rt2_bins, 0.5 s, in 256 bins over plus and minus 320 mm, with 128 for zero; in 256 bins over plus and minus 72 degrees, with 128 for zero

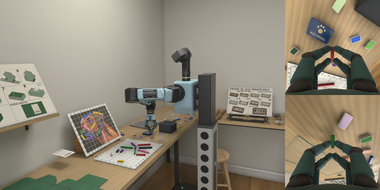R 265 -687 45, 14 25 -96, -87 49 0, 5, tips 19 -9 131, 19 11 132, -19 6 130, -19 -6 130. L 303 119 57, 0 0 -100, -93 -37 0, 5, tips 18 10 130, 19 -11 131, -19 -11 131, -19 10 131. Base. Camera -447 1567 585, 48 -86 -15, -87 -48 -4

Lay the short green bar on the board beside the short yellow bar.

0 131 168 137 128 128 128 255 128 128 128 128 127 128 128 128 128 128 128 128 131 128 131 128 128 128 255 128 128 128 128 128 128 128 128 128 128 128 128 128 128 128
